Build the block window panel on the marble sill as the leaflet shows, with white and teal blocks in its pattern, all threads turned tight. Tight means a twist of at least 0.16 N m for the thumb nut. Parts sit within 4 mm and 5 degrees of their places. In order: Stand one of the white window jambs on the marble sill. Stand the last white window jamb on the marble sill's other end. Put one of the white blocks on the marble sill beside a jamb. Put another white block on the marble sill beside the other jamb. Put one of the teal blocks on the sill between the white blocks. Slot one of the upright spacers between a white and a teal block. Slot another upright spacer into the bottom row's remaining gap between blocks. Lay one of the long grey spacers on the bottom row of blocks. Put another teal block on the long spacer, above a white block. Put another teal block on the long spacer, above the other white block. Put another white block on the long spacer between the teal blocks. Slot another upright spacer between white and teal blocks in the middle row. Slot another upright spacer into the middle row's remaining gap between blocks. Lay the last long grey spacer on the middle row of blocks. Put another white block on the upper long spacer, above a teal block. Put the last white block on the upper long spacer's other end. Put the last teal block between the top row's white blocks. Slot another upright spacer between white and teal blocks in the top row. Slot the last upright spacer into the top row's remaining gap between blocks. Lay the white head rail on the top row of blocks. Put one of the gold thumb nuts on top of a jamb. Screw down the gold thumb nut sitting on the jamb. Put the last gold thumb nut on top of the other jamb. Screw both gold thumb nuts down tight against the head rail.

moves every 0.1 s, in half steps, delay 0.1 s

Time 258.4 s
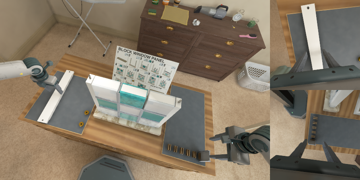C561 R608663261499600500528500596069e634598179 L384706353500600500598501480069e332604295

R563594465
R545582476
R523568486
R509546494
hold
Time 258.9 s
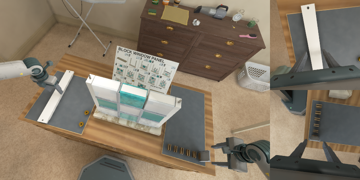C561 R621683254499600500527500596069e633603171 L384706353499600500598501480069e332604295

R499506498
hold
hold
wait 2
R496498501
hold
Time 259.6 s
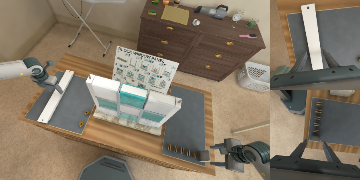C561 R621686254500600500528500596069e633603171 L384706353499600500598501480069e332604295

hold
hold
hold
R499514498
R499530498
R499548496500498500500
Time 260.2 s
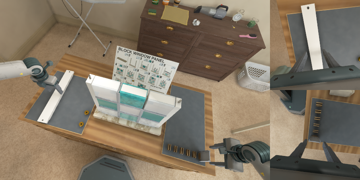C561 R621688255500600500528500596069e633603172 L384706353500600500598501480069e332604295

R499554496
R499552496
R499542498500498500500
R499526498
hold
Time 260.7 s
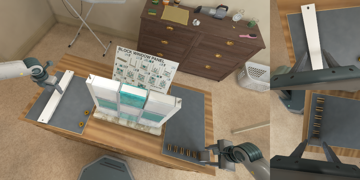C561 R621698254500600500526500596069e634604174 L384706353499600500598501480069e332604295

hold
hold
R498498499500500500460
R499498498500500500460
R499498498500500500460
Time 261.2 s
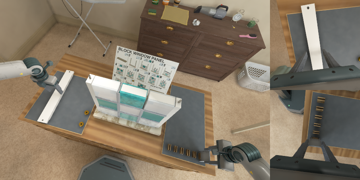C561 R621699254500600500526500597056e634604175 L384706353500600500598501480069e332604295

R499498498500500500490
R499498498500500500490
R499498498500500500490
R499494498
R498476499
R498452499
R498422499
R499398498
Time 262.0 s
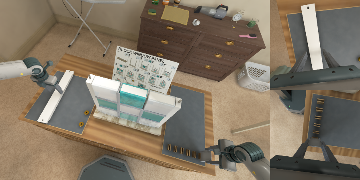C561 R620695254500600500526500597056e634604174 L384706353499600500598501480069e332604295

R499376498
R496366499
R476368504
R453374510
R424388518
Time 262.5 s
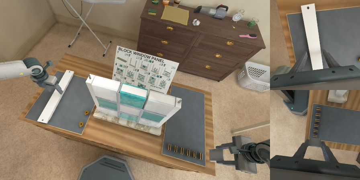C561 R619668255500600500526500597056e633602170 L384706353499600500598501480069e332604295

R407400523
R395410526e507460575
R391412527e506452583
R391412525e501444589
R391412525e498440592
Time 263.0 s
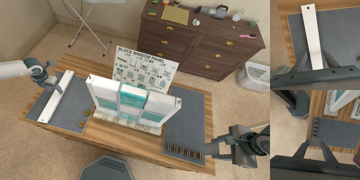C561 R598647260500600500526500597056e634595183 L384706353499600500598501480069e332604295

R391414527e491434598
R389412527
R392414529
R392412529
R392414531e459416602
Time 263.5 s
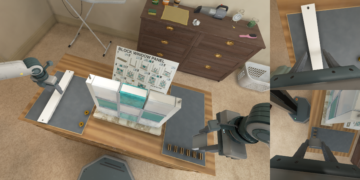C561 R575629267500600500526500597056e632580204 L384707353499600500598501480069e332604295

R392414531e452412598
R392414531
R393412533
R393414533
R393414535e422418581
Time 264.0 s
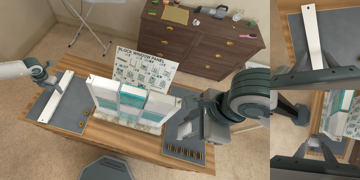C561 R552610274500600499526500597056e621562225 L384707353499600500598501480069e332604295

R396416536e416420574
R397420542e413426571
R411432561e415444577
R425450584e418462580
R450474607e428486579
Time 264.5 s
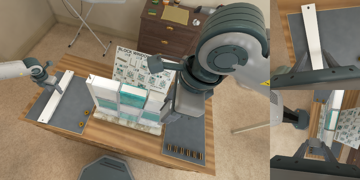C561 R530593285500600499526501597056e603545242 L383706353500600501598500480069e331604295

R469496616e437504575
R484514612e452516567
R492524593
R497532559
R501538527
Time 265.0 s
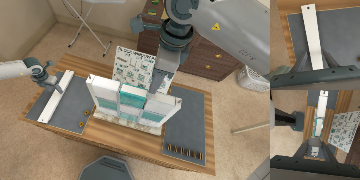C561 R523593308500600499526501597056e590544257 L383707354500600500598500480069e332604295

R503528505
hold
R503502497
hold
hold
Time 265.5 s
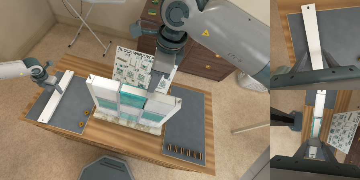C561 R523598310500600500526500597056e590547260 L383706353500600500598500480069e331604295

hold
R503498495
R504498493
hold
R505498495
hold
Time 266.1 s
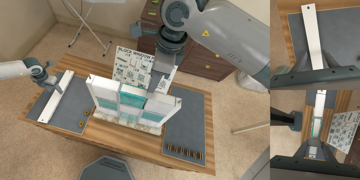C561 R523598310500600500526500597056e590547259 L383707353500600500598500480069e331604295

hold
hold
R501506496502498499500 L501508496
R501512496 L502518493500498500500
R501518496 L502532493
R501518498 L503540495
